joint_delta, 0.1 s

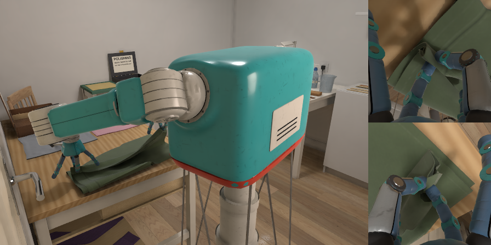R joints 68 37 -71 80 74 -81 -111, 522 -166 897, 6 -1 -100, -97 22 -6, 0, tips 0 -11 122, 75 0 122, 0 2 121, -75 0 122. L joints 64 40 -71 65 -101 76 23, 553 262 852, 0 -1 -100, 97 -23 0, 2, tips 0 18 122, 83 0 119, 0 3 122, -77 0 121. Torso joints 504. Base. Camera -372 667 1383, 63 -69 -35, -75 -67 -2

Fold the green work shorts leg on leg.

R498473495425493521455499t500522484i500500500m500471473r500500500 L500491499483500496492498t500477486i501500498m500530470r500500500 B500500500
